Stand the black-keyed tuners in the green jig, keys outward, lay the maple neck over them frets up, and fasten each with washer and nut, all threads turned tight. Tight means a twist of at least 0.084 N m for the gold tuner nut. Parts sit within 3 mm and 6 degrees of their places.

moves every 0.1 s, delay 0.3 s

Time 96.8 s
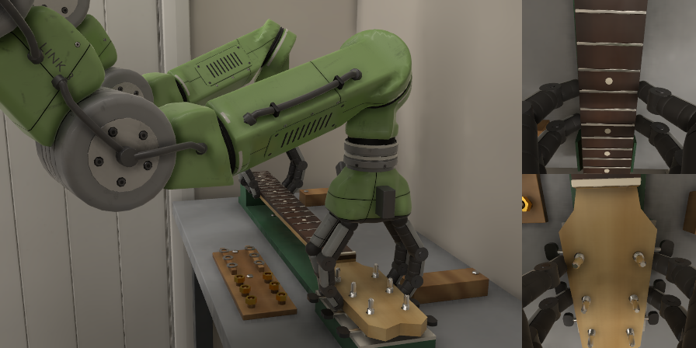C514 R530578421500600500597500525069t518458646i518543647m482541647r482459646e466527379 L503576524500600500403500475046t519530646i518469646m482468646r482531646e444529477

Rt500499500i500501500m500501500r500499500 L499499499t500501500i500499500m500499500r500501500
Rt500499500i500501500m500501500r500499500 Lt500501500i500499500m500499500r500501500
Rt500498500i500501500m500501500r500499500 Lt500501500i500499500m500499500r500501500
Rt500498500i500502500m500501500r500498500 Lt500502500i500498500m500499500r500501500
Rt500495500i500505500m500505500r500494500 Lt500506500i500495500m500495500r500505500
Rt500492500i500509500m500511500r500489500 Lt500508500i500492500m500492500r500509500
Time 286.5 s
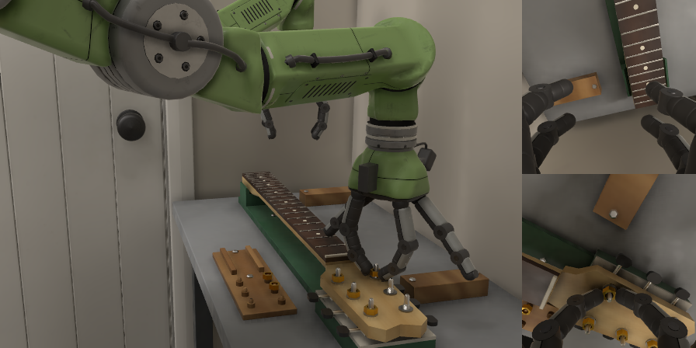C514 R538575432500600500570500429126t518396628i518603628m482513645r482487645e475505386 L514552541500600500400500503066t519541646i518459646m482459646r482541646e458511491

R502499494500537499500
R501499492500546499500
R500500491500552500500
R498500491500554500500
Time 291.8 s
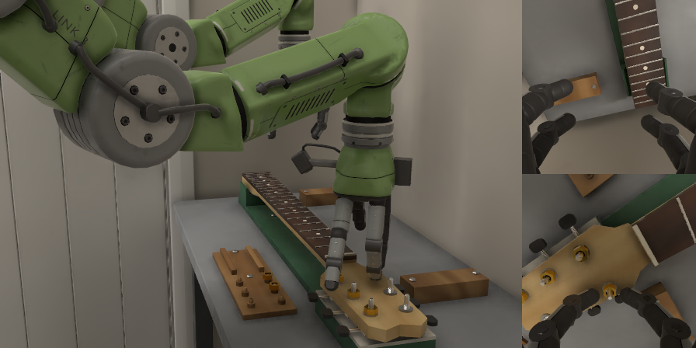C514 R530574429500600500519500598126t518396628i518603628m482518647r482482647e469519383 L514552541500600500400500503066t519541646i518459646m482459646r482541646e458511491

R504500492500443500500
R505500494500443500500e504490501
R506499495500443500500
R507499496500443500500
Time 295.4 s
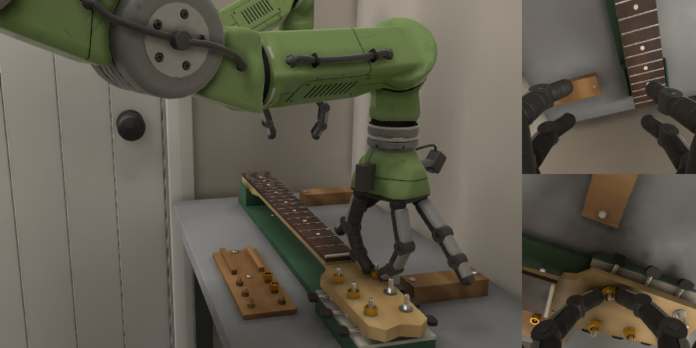C514 R538575431500600500558500419126t518396628i518603628m482512645r482487645e475505386 L514552541500600500400500503066t519541646i518459646m482459646r482541646e458511491

R498499491500554500500
R497499492500554500500
R495499492500554500500
R494499493499554500500
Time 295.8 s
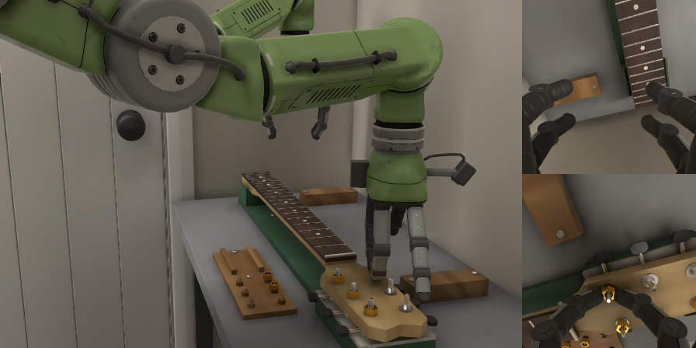C514 R539575428500600500485500401126t518396628i518603628m482512645r482486645e475507385 L514552541500600500400500503066t519541646i518459646m482459646r482541646e458511491

R493500495499554500500
R493500496500554500500
R492499497500555500500
R491499499500555500500
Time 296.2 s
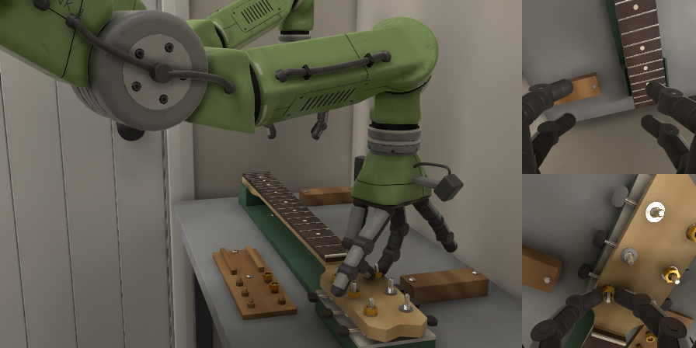C514 R537575425500600500417500444126t518396628i518603628m482512645r482486645e472511383 L514552541500600500400500503066t519541646i518459646m482459646r482541646e458511491

R492500501500554500500e496503499
R493500502500554500500
R493499503500554500500
R494499504500554500500
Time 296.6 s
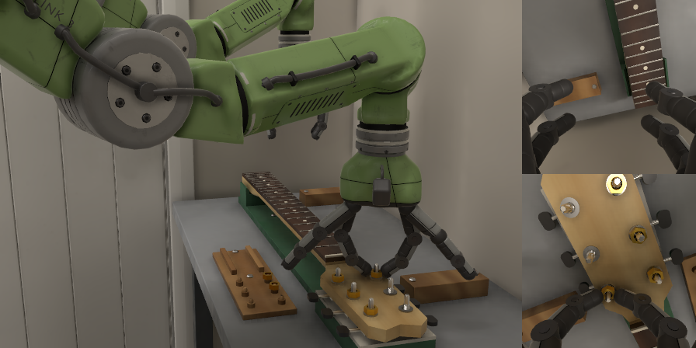C514 R533575425500600500403500524126t518396628i518603628m482512645r482486645e470514381 L514552541500600500400500503066t519541646i518459646m482459646r482541646e458511491

R496500506500555500500
R497500506500555500500
R498499506501554500500
R500500506501554500500
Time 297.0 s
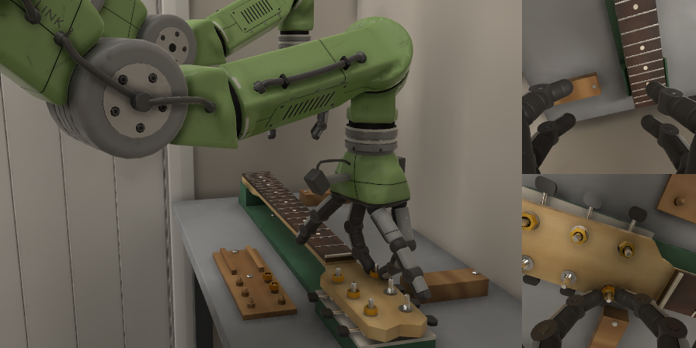C514 R531575427500600500452500588126t518396628i518603628m482512645r482487645e468516381 L514552541500600500400500503066t519541646i518459646m482459646r482541646e459511491

R502500506500554500500
R503499506500554500500
R504499505500554500500
R505500503501555500500
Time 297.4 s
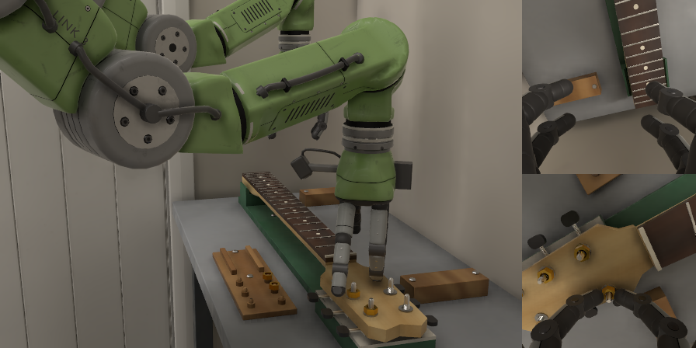C514 R531575430500600500523500597126t518396628i518603628m482512645r482487645e469519383 L514552541500600500400500503066t519541646i518459646m482459646r482541646e459511491

R506500502501555500500
R506499501500551500500
R503499499500531500500
hold
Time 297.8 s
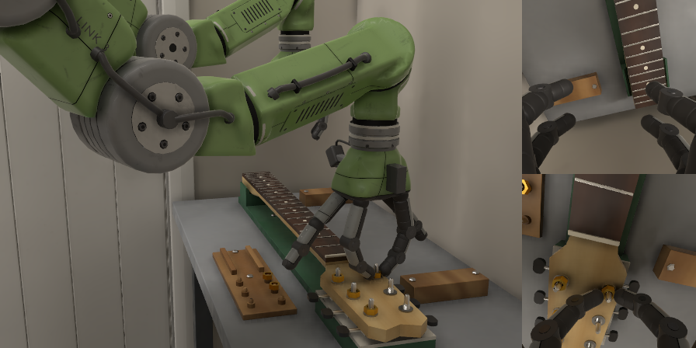C514 R533575433500600500592500539126t518396628i518603628m482512645r482487645e472520385 L514552541500600500400500503066t519541646i518459646m482459646r482541646e458511491

hold
R499500499500500499500
hold
R499499499500500500500
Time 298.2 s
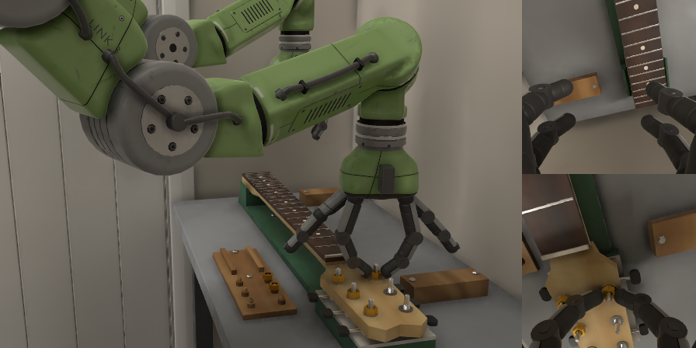C514 R535575433500600500600500502126t518396628i518603628m482512645r482487645e474521386 L514552541500600500400500503066t519541646i518459646m482459646r482541646e458511491

hold
hold
Rm500503499r500496499
hold
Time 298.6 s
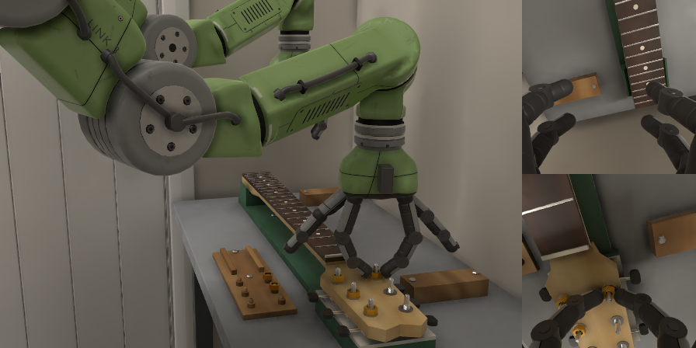C514 R535575433500600500600500502126t518396628i518603628m482512645r482487645e474521386 L514552541500600500400500503066t519541646i518459646m482459646r482541646e458511491

Rm500503499
Rm500504500r500496501
Rm500504502r500498502
Rm500502501r500500501
Rm500500501r500501501
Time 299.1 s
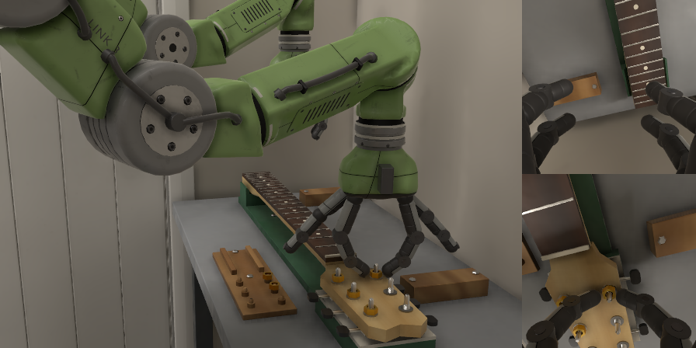C514 R535575433500600500600500502126t518396628i518603628m482515644r482483644e474521386 L514552541500600500400500503066t519541646i518459646m482459646r482541646e458511491

Rm500500501r500501501
hold
Rm500500501r500500501
Rr500500501
hold
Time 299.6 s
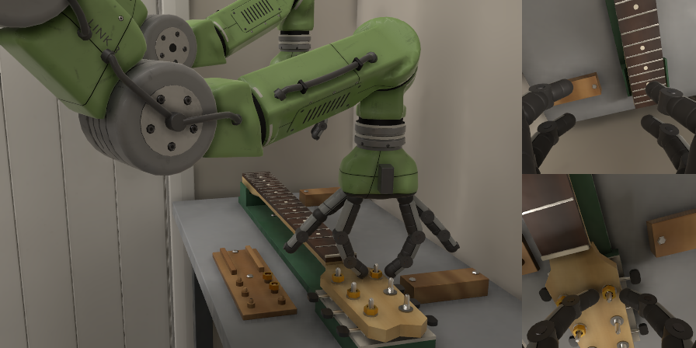C514 R535575433500600500600500502126t518396628i518603628m482518646r482482646e474521386 L514552541500600500400500503066t519541646i518459646m482459646r482541646e458511491

R499500499500498500500r500499501
R497498499500489500500r500499501
R496496498500477500500
R494497497501462500500
R492498496501451500500r500500499
R493499494500447500500e494494496
